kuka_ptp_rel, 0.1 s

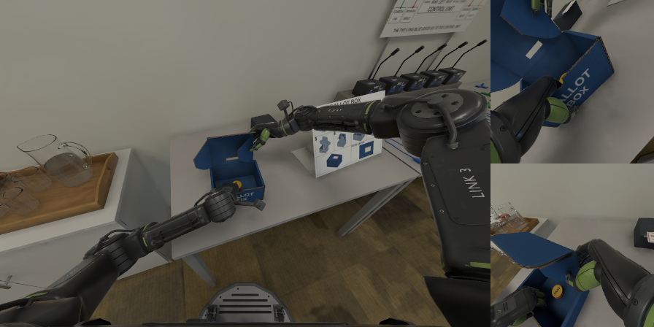R joints 104 21 -134 66 7 40 156, 574 -16 166, -43 62 -65, 86 49 -10, 18, tips 15 36 120, 21 67 124, 4 72 123, -12 74 121, -27 76 110. L joints 35 23 -62 118 5 -94 64, 426 44 16, 7 0 -100, -100 3 -7, 0, tips 16 -40 124, 21 -53 124, 4 -50 124, -12 -47 120, -27 -49 108. Torso joints 362. Base. Head 0 46. Camera 102 -1 572, 69 0 -72, 0 -100 0

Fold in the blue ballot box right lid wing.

R: PTP_REL {A1 0.95, A2 0.13, A3 -0.54, A4 2.18, A5 0.18, A6 -2.98, A7 0.97}
R: GRIP(14.4)
R: SET_thumb({thumb_x -0.3, thumb_y -1.5, thumb_z 0.8})
R: SET_index({index_x -0.1, index_y -0.9, index_z -0.2})
R: SET_middle({middle_x 0.0, middle_y 0.7, middle_z 1.0})
R: SET_ring({ring_x 0.0, ring_y -1.1, ring_z 0.0})
